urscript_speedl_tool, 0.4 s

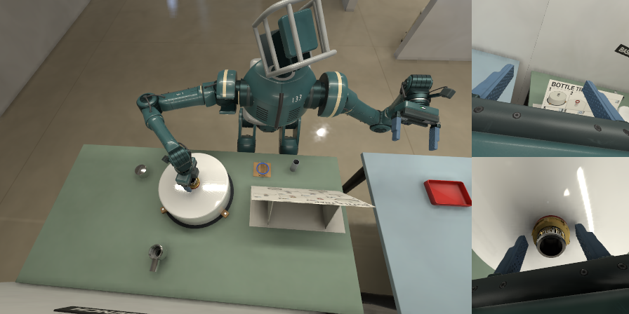R -217 852 358, 0 100 -1, 20 1 98, 76. L 540 577 365, -25 24 -94, -96 -16 22, 110. Base. Camera 1736, -3 87 48, 100 3 0

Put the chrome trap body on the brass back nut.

speedl(in_tool([-0.001, 0.001, -0.027, 0.00, 0.00, 0.00]), a=5) # right
rq_move(76) # right
speedl(in_tool([0.000, 0.000, 0.000, 0.00, 0.00, 0.00]), a=5) # left
rq_move(0) # left
set_base([0.000, 0.000, 0.000])
